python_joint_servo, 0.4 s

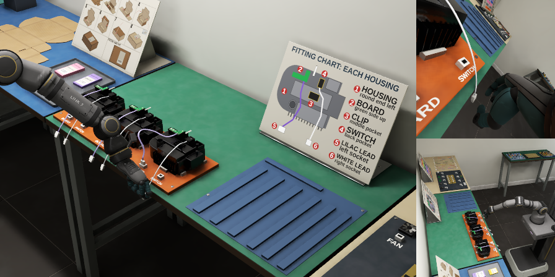R joints 1 62 -32 82 -15 30 88, 503 -292 -11, 0 0 -100, 1 -100 0, 13, tips 14 21 91, 14 58 91, 5 36 62. Torso joints 551. Base. Camera -292 -1432 1079, 57 61 -55, 73 -69 -1
arm.servo_j([0.012, 1.089, -0.565, 1.431, -0.262, 0.522, 1.529])
arm.gripper.move(0.013)
arm.move_thumb(0.014, 0.021, 0.091)
arm.move_index(0.014, 0.058, 0.091)
arm.move_middle(0.005, 0.036, 0.062)
torso.move(0.551)
base.move(0.000, 0.000, 0.000)

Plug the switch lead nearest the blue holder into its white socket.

arm.servo_j([-0.032, 0.959, -0.609, 1.617, -0.262, 0.377, 1.555])
arm.move_middle(0.005, 0.037, 0.062)
